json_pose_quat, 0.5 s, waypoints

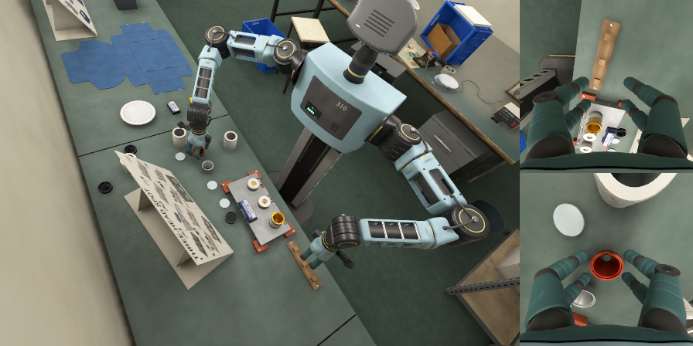R 400 -321 36, 0 0 -100, -93 -36 0, 47, tips 19 -32 130, 19 31 131, -19 31 131, -19 -31 131. L 419 285 152, 0 0 -100, 100 1 0, 46, tips 19 31 131, 19 -31 131, -19 -32 131, -19 31 131. Base. Camera 798 191 944, -49 -25 -84, -69 70 19
{"right": {"position": [0.400, -0.321, 0.036], "rotation": [0.002, 0.823, -0.567, 0.000], "gripper": 0.047, "thumb": [0.019, -0.032, 0.130], "index": [0.019, 0.031, 0.131], "middle": [-0.019, 0.031, 0.131], "ring": [-0.019, -0.031, 0.131]}, "left": {"position": [0.419, 0.285, 0.152], "rotation": [0.001, 0.704, 0.710, 0.002], "gripper": 0.046, "thumb": [0.019, 0.031, 0.131], "index": [0.019, -0.031, 0.131], "middle": [-0.019, -0.032, 0.131], "ring": [-0.019, 0.031, 0.131]}, "base": [0.000, 0.000, 0.000]}

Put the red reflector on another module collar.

{"right": {"position": [0.400, -0.322, 0.035], "rotation": [0.001, 0.823, -0.567, 0.001], "gripper": 0.029, "thumb": [0.019, -0.020, 0.130], "index": [0.019, 0.019, 0.131], "middle": [-0.019, 0.019, 0.131], "ring": [-0.019, -0.020, 0.131]}, "left": {"index": [0.019, -0.032, 0.131]}}
